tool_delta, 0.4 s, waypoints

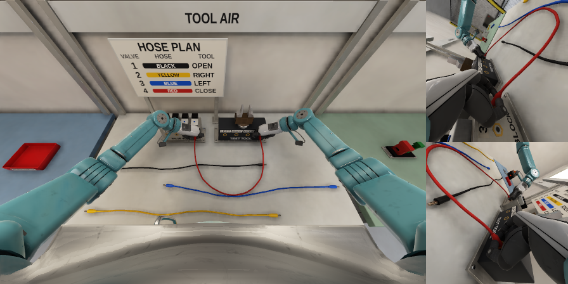R 235 584 436, -11 94 31, -99 -12 -1, 0, tips 21 37 105, 18 58 108, 6 45 63. L -89 583 431, 11 95 31, -99 12 -1, 0, tips 21 -37 105, 18 -58 108, 6 -45 63. Base. Head 0 56. Camera 636, 0 82 57, 100 0 0

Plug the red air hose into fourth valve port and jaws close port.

R489498501500500502499t499516492i504482489m500500500 L486505504500499499501t499485492i504517489m500500500
